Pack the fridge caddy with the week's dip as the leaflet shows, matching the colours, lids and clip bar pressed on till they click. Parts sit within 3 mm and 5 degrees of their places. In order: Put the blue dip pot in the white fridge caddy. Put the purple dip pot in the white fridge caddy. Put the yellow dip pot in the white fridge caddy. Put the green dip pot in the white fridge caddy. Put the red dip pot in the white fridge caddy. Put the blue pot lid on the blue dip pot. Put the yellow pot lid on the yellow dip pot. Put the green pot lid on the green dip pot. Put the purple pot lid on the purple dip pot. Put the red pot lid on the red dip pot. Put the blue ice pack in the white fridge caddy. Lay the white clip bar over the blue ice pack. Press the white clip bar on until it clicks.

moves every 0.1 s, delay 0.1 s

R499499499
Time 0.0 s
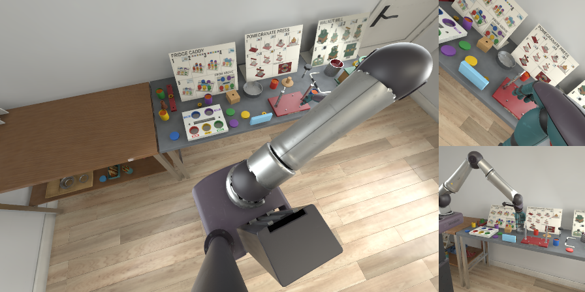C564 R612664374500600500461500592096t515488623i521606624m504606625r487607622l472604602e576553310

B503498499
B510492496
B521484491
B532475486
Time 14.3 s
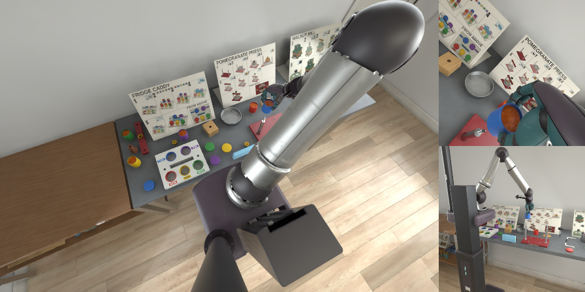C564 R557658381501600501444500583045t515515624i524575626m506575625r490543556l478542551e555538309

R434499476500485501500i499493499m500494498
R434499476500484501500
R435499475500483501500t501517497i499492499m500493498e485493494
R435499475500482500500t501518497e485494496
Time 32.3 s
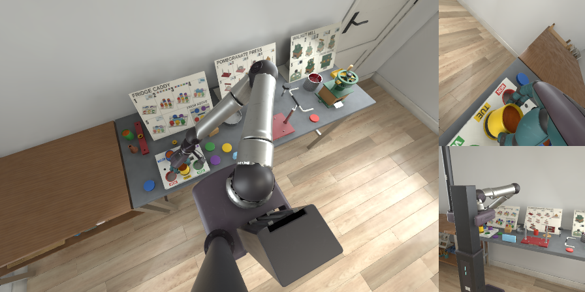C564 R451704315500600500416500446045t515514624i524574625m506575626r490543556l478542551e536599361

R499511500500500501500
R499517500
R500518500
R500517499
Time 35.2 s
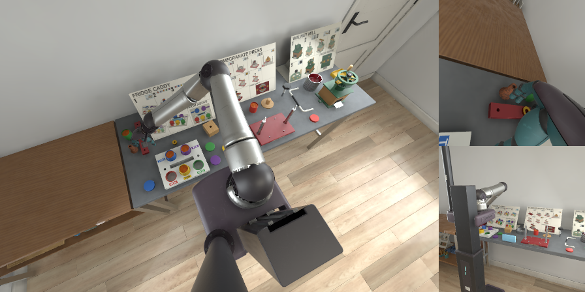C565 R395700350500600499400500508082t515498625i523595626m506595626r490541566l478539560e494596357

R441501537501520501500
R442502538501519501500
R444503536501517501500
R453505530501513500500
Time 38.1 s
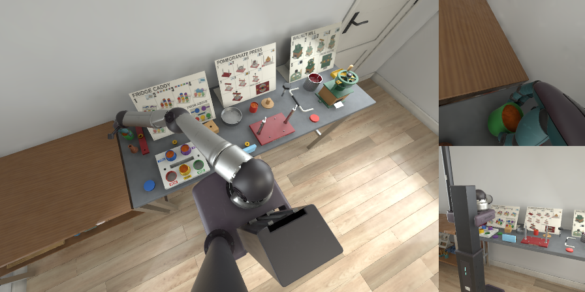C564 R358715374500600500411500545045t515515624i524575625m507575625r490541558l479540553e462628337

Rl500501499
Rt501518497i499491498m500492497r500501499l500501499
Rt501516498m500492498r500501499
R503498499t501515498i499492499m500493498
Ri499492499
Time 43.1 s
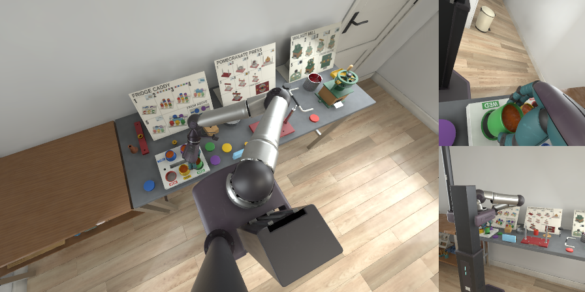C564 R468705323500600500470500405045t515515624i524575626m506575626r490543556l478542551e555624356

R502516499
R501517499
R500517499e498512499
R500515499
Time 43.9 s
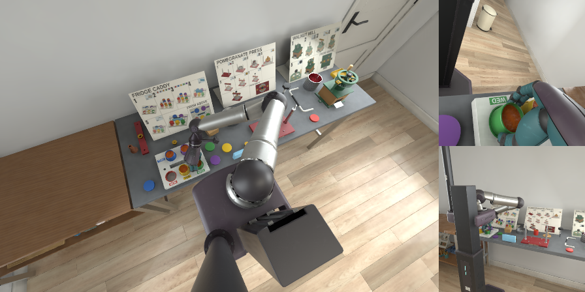C564 R468713323500600500471500404045t515515624i524575626m506575625r490543556l478542551e554629355

hold
R500499499t501508499i499496499m500497499
R500498499t500501500i500500501m500500501
R500495499t500498500i500502500m500502500
R501491500t500496500i500504500m500504500
R504480503501502500500t500490500i500512499m500512499r500499502l500499501
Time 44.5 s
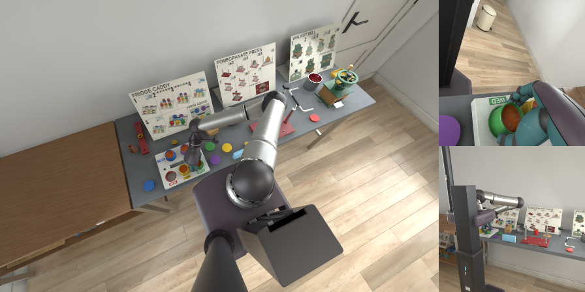C564 R468713323500600500471500404048t515513624i524577626m506576626r490543556l478542551e554629356

R508470508501505500500t500483499i500519499m500519499r500498506l501497503e519483495
R516469517500512500500t500488500i500514500m500514500r500499504l500499504
R525476527500518500500t500495500i500507500m500507500l500499503
R531485533500522500500i500501500r500499505l500501504
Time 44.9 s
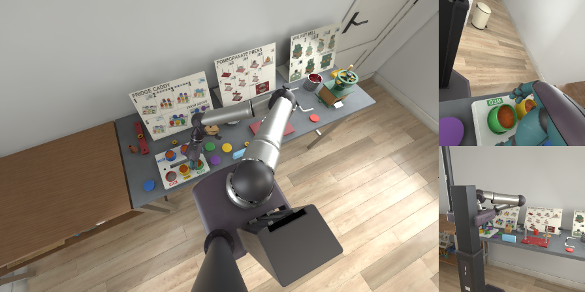C564 R472704327500600500463500407083t515497624i524595625m506595625r490541560l478540554e560624354

R534491536500523500500r500499505e547490471
R534496536500524500500r500499504e544494469
R534498537500524500500r500500502l500500501e539496469
R534499538500524500500e536496469
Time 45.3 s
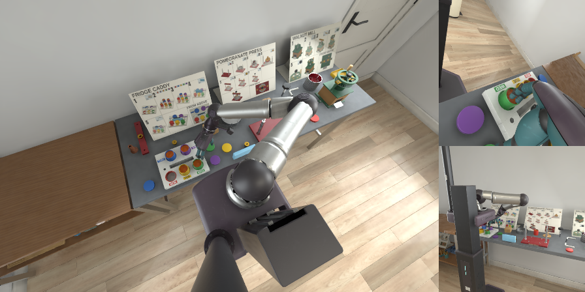C564 R483701340500600500439500421082t515498624i524595625m506595625r490540565l478540558e575619344

R535500539500523500500e532496470
R536500540500523500500l501499501e527497472
R537499540500523500500e525498472
R538499542500523500500e522498474
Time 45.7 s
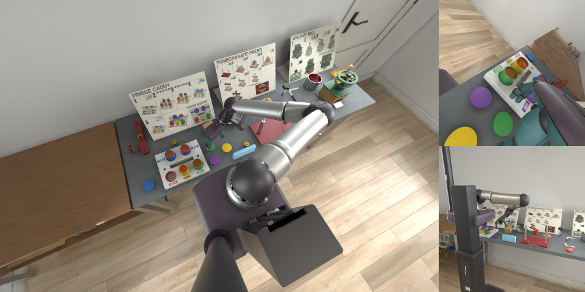C564 R495701354500600500419500441082t515498624i524595625m506595625r490540566l478540559e587618334

R540499544501523500500l500500501e518499477
R542500546501523500500e515501479
R543500547500523500500e513502481
R544500549500523500500e509502486
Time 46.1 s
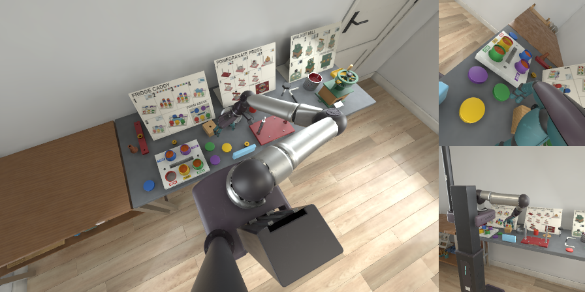C564 R509700369499600500406499466082t515498624i524595625m506595625r490540566l478539560e593618326

R544500549500522500500e505503492
R545499550501521499500e503503495
R545499550501520499500e500503500
R545499550501518499500e498505502
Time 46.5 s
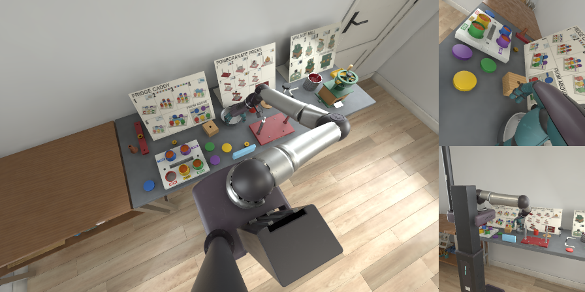C564 R525701387499600500400499492082t515498624i524595625m506595625r490540566l478539560e595619322

R545499550500517500500
R545499549500516500500
R545500549500515500500
R544501549501514499500
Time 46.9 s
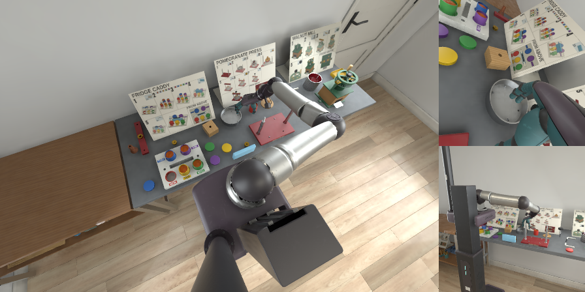C565 R541701404499600499401499513082t515498624i524595625m506595625r490540566l478539560e594621324

R542503547501513499500e482512521
R535506539501510499500
R526508528501507500500
R514507515
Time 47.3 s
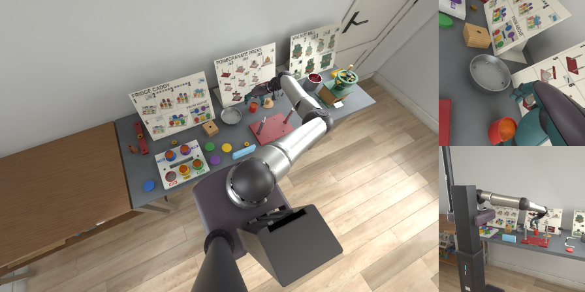C565 R554702418499600500403500526082t515498624i524595625m506595625r490540566l478539560e588625331

R506503506
hold
hold
hold
R497510502500501499500t500512500i500488500m500488500
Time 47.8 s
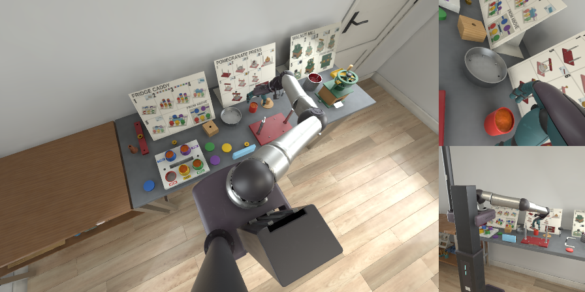C565 R558704423499600500404499529082t515498624i524595625m506595625r490540566l478539560e585627334

R494521505
R494530505t500511500i500489500m500488500
R496529502500500499500t500510500i500489500m500489500
R499520499t500510500i500495500m500495500
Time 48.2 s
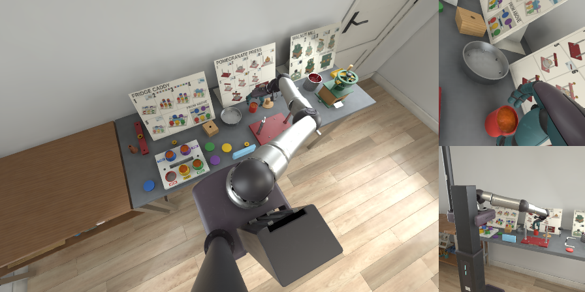C565 R557710424500600500404500529059t515509624i524583625m506583625r490540566l478539560e582630336

Rt500503500i500495500m500495500
Rm500497499
R499500499t501509499i499493499m500493498r500500498l501500498
Rt501519497i499491498m500490497r500500497
Rt501521496i499491498r500500497l501500497
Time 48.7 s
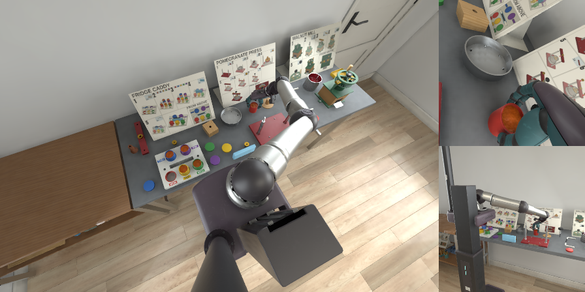C565 R557715424501600500404501529046t515514625i523576625m506576625r490540565l479539559e580633337

Rt501523495i499489498m500488497r500500497
Rt501522496r500500497l501500498
Rr500500497l500500498
Rr500500497l500500498
hold
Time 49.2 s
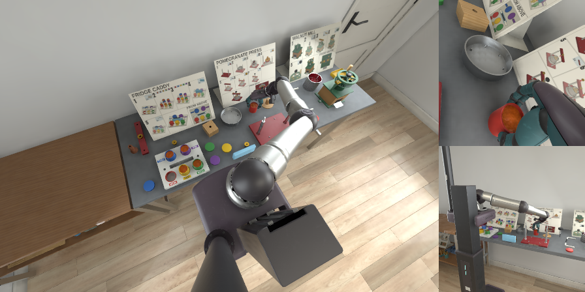C565 R557715424501600500404501529045t515515624i524575625m507576625r490540561l479540555e580633337

Rm499489498r500501497l500501498
hold
hold
Rt501521496r500501499l500501498
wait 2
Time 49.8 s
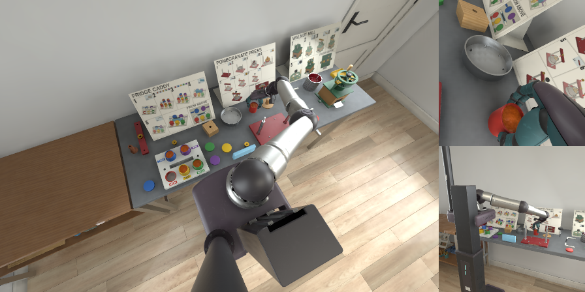C565 R556715424501600500404501529045t515515624i524575625m506576625r490541557l478541552e580633337

Rt501520496r499501499
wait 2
R499486498i499491499m500490498r500501499
R497472497500499500500
R491455491500497500500e517475490
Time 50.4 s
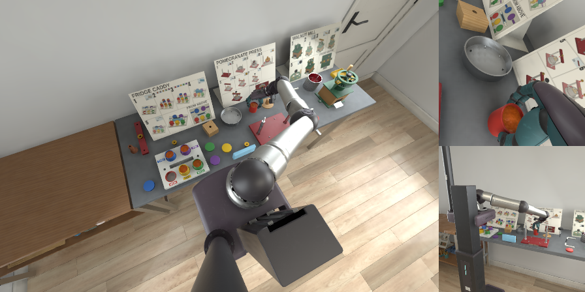C565 R556714424501600500404501529045t515515624i523575625m506575625r490542556l478541551e581632337

R483447483500495500500t500518497m500490497e521470486
R472451472500492500500e523470480
R463461463500490500500t500517497
R455476456499488500500i500492499m500491498
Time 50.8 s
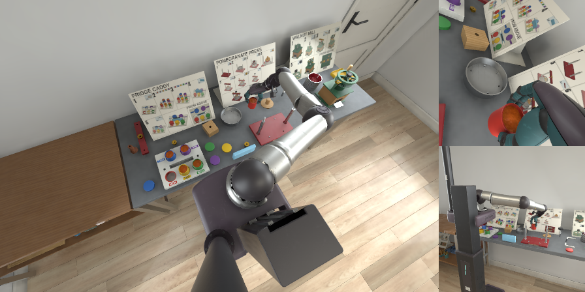C565 R550696418501600501403501523045t515515624i523575625m506576625r490543556l478541551e587622332

R452486453499487500500t501516498
R450494451499486501500e509493488
R450497451500485501500
R450499451500484501500t501516498i499493499m499492498
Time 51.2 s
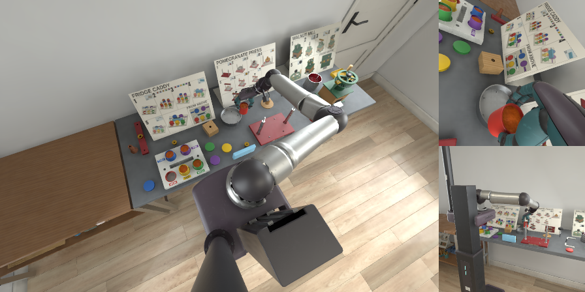C565 R533692403501600500400501507045t514515624i524575626m507576626r490543556l478541551e592616327

R450499451500483501500
R450499451499482500500e496497506
R450499451499481500500t502516498e493499510
R450499451500480500500e490499513
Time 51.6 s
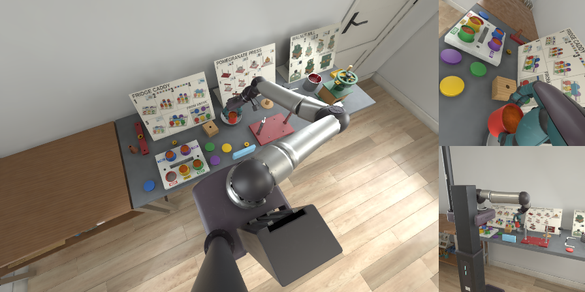C564 R516692387501600500401501487045t514515624i524575626m506576626r490543556l478541551e593614326

R450498451500479501500e488498516
R450498452500478501500
R451499452499477501500
R452499453500476500500
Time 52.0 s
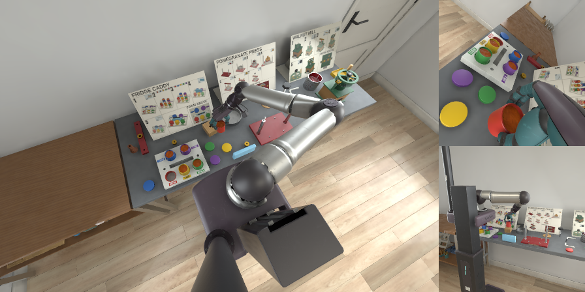C564 R498691370500600500408501462045t515515624i524575626m506576626r490543556l478541551e589612331

R454499454500476500500
R455499456500476500500
R456499457499477501500
R457499458499477501500
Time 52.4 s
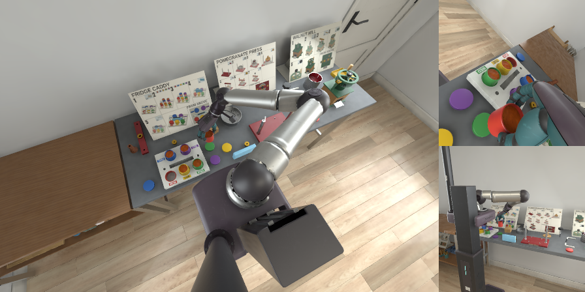C564 R484691357501600500420501440045t515515624i524575626m506576626r490543556l478541551e580611341

R458499459500477500500
R459499459500476500500
R459499459500476500500
R459499459500476501500
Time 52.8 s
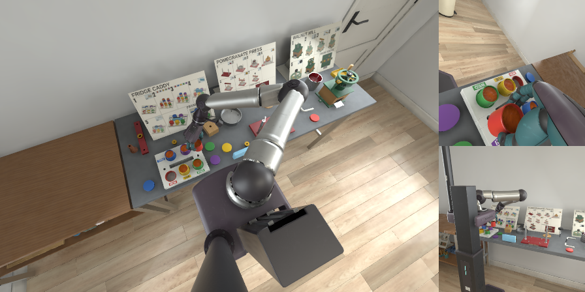C565 R468691341501600500443500418045t515515624i524575626m506576626r490543556l478541551e565611352

R458499459500477501500e445522520
R458499459500477500500e441524517
R457500458500477500500
R456502457500477500500
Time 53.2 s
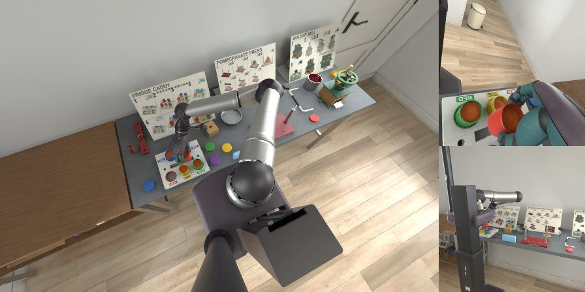C565 R455692329500600500465500406046t515515624i524575626m506576626r490543556l478541551e546617360

R456505456500477500500
R457513456500478500500e425515500
R460521460500480501500e430521494
R472528472500486501500
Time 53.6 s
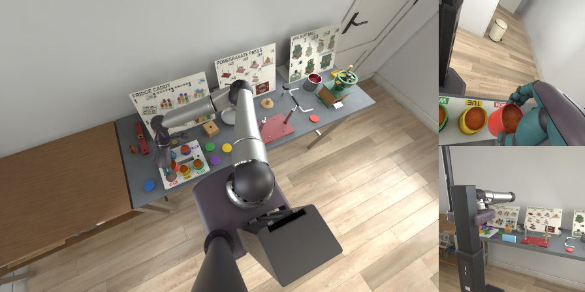C564 R438695313501600500496500400045t515515624i524575626m506576626r490543556l478541551e520620363

R486529484
R497520495
R501510499
hold
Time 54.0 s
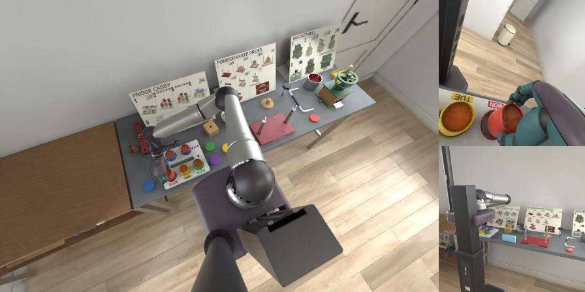C564 R432704307500600500505500400045t515515624i524575626m506576626r490543556l478541551e507627361

R501500499t500516498m500492498
R501499499500499500500
hold
hold
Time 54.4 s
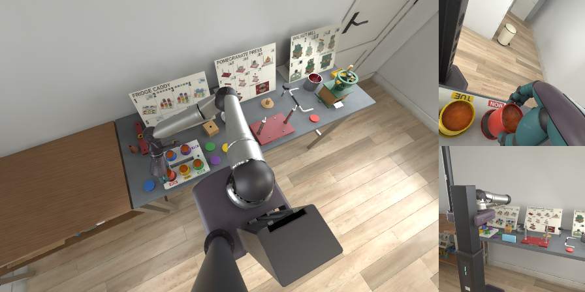C564 R432704307500600500505500400045t515515624i524575626m506576626r490543556l478541551e507627361

R503504500
R505510500
R505516500
R503517500
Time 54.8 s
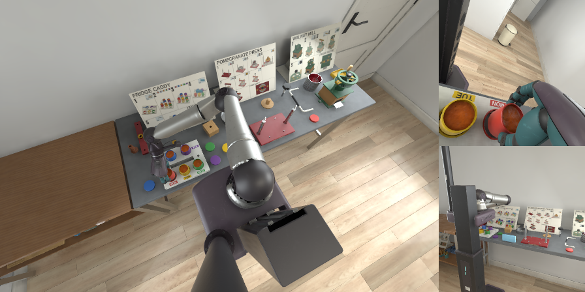C564 R432706307500600500506500400045t515515624i524575626m506576626r490543556l478541551e507627361

R501517500e499514497
R501515499e499513497
R502510499e500509498
hold
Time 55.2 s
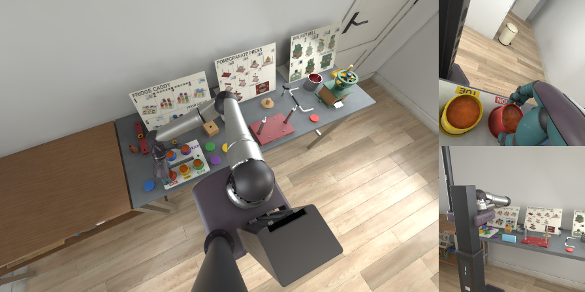C564 R433712307500600500506500400045t515515624i524575626m506576626r490543556l478541551e507631360

hold
R501500500
hold
Rt501511499i499494499m500494499
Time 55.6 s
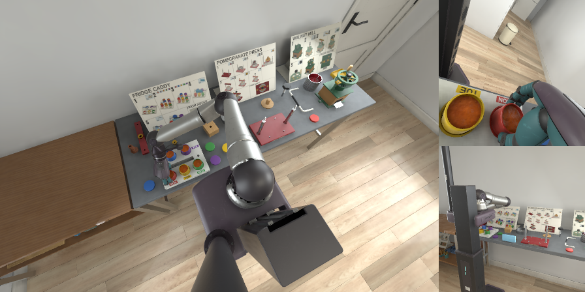C564 R433713307500600500506500400045t515515624i524575626m506576626r490543556l478541551e507632360

R501499499t500504500i500498500m500498500
R501497499t500499500i500501500m500501500
R501495499t500497500i500503500m500503500
R500491499t500496500i500505500m500505500
R493484497t500484499i500517499m500517499r500500503l500500503
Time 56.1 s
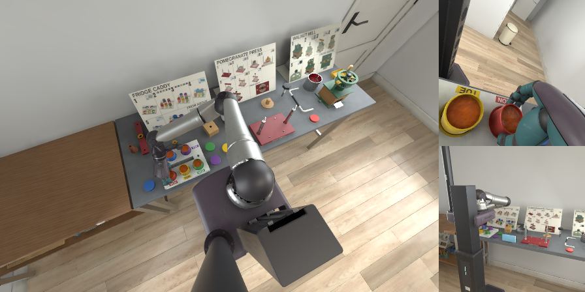C564 R433712307500600500506500400051t515512625i524577626m506578626r490543556l478541551e507632360

R482479493t500483500i500521500m500520500r500499503l500499503
R465482486t500488500i500515500r500498507l501498506
R450490481r500499503l500499504e451502485
R441499477r500500502l500500503e443508478
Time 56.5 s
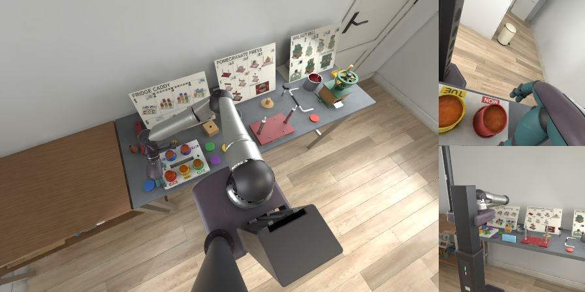C564 R425706305500600500506500400088t514495625i524598626m506598626r490541561l478540556e501629359

R441507477r500500502l500500502e443512473
R454515481
R471520488r500500502
R486515494500501501500r500500502l501500501
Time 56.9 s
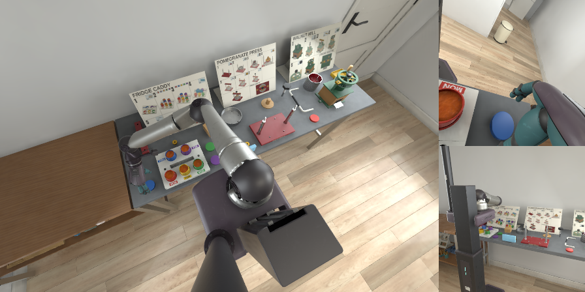C564 R406709298501600500506500400089t514495625i524598626m506599626r490541564l478540558e483632352

R496508498
hold
Rr500499501l500499501
hold
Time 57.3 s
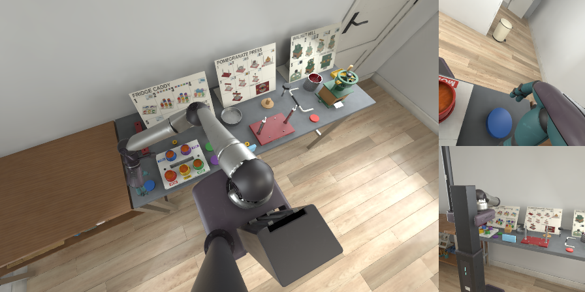C564 R404713297500600500505500400089t514495625i524598626m506599626r490541565l479539559e479634349

hold
hold
R502499500
hold
R502499500
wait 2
R500509498t501504500i500496500m500496500
R499519497
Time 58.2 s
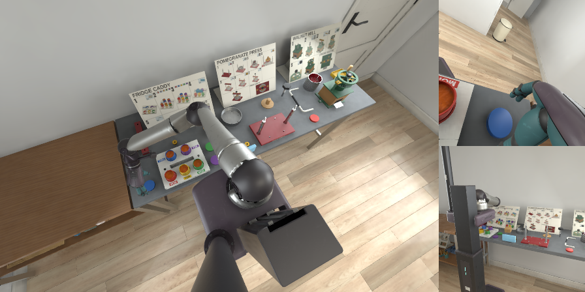C564 R404713297500600500505500400089t514495625i524598626m506599626r490540566l478539560e479634349

R499526497t500504500m500496500
R500525498t500504500i500497500m500496500
R501516499t500504500i500497500m500496500e497513494
Ri500497500
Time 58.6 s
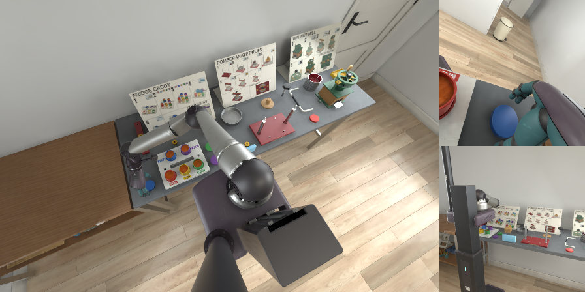C564 R403720297500600500505500400078t515500625i524594626m506594626r490540566l478539560e477638347

R501501499t500504500m500498499l500500499
Rt500501500
Rt500507500i499497500m500496500r500500499
Rt500499500i500499500m500500501r500501500l501500500
